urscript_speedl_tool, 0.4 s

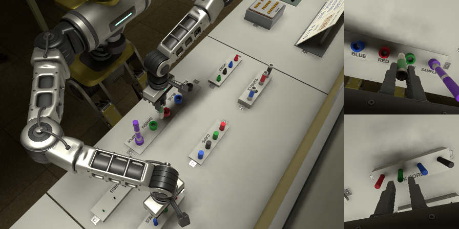R -21 795 199, 0 100 0, -67 0 -74, 25. L -42 767 538, 0 100 0, -59 0 -81, 18. Base. Camera 906, 0 84 54, 100 0 0

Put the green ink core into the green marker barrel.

speedl(in_tool([0.000, 0.000, 0.000, 0.00, 0.00, 0.00]), a=5) # right
rq_move(198) # right
speedl(in_tool([-0.037, 0.069, 0.012, 0.00, 0.00, 0.00]), a=5) # left
rq_move(220) # left
set_base([0.000, 0.000, 0.000])
